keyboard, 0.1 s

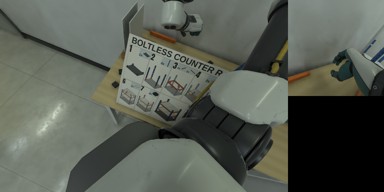R 268 376 536, 29 89 34, 87 -39 29, 23, tips 15 28 124, 23 65 125, 6 66 125, -10 40 66, -22 39 60. Base. Head -38 57. Camera 525, 10 91 41, 99 -11 0

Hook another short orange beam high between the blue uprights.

> f2 x1
